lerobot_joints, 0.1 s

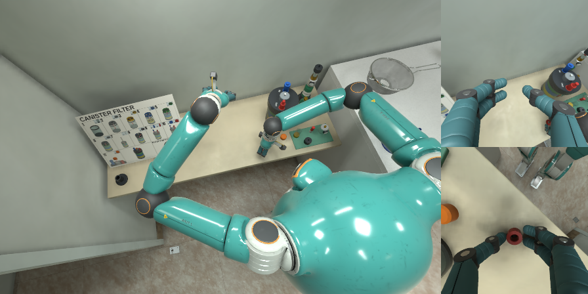R joints 84 24 -88 94 77 -74 -38, 378 26 18, 0 0 -100, -60 80 0, 27, tips 0 -22 145, 12 22 146, -12 22 147. L joints 65 68 -26 119 -108 76 -58, 522 178 367, 65 -36 -67, -49 -87 0, 25, tips 0 22 145, 12 -20 146, -12 -20 147. Torso joints 483. Base. Camera 73 285 988, 38 -5 -93, -33 -94 -8
{"right_j1.pos": 84.0, "right_j2.pos": 24.4, "right_j3.pos": -88.2, "right_j4.pos": 93.9, "right_j5.pos": 77.0, "right_j6.pos": -73.7, "right_j7.pos": -38.2, "right_grip.pos": 21, "right_thumb_x.pos": 0.0, "right_thumb_y.pos": -21.9, "right_thumb_z.pos": 145.3, "right_index_x.pos": 11.5, "right_index_y.pos": 22.1, "right_index_z.pos": 146.3, "right_middle_x.pos": -11.5, "right_middle_y.pos": 21.5, "right_middle_z.pos": 146.5, "left_j1.pos": 65.2, "left_j2.pos": 67.6, "left_j3.pos": -26.4, "left_j4.pos": 119.3, "left_j5.pos": -108.1, "left_j6.pos": 76.3, "left_j7.pos": -57.9, "left_grip.pos": 20, "left_thumb_x.pos": 0.0, "left_thumb_y.pos": 21.7, "left_thumb_z.pos": 145.4, "left_index_x.pos": 11.5, "left_index_y.pos": -20.5, "left_index_z.pos": 146.4, "left_middle_x.pos": -11.5, "left_middle_y.pos": -20.3, "left_middle_z.pos": 146.7, "t1.pos": 483.4, "forward.pos": 0.0, "left.pos": 0.0, "turn_left.pos": 0.0}

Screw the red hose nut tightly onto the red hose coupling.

{"right_j1.pos": 83.9, "right_j2.pos": 24.4, "right_j3.pos": -88.2, "right_j4.pos": 93.9, "right_j5.pos": 76.9, "right_j6.pos": -73.7, "right_j7.pos": -38.2, "right_grip.pos": 15, "right_thumb_x.pos": 0.0, "right_thumb_y.pos": -16.9, "right_thumb_z.pos": 145.3, "right_index_x.pos": 11.5, "right_index_y.pos": 18.1, "right_index_z.pos": 146.3, "right_middle_x.pos": -11.5, "right_middle_y.pos": 16.5, "right_middle_z.pos": 146.5, "left_j1.pos": 65.2, "left_j2.pos": 67.6, "left_j3.pos": -26.4, "left_j4.pos": 119.2, "left_j5.pos": -108.1, "left_j6.pos": 76.3, "left_j7.pos": -57.9, "left_grip.pos": 20, "left_thumb_x.pos": 0.0, "left_thumb_y.pos": 21.2, "left_thumb_z.pos": 145.6, "left_index_x.pos": 11.5, "left_index_y.pos": -20.6, "left_index_z.pos": 146.4, "left_middle_x.pos": -11.5, "left_middle_y.pos": -20.4, "left_middle_z.pos": 146.6, "t1.pos": 483.4, "forward.pos": 0.1, "left.pos": 0.0, "turn_left.pos": 0.0}
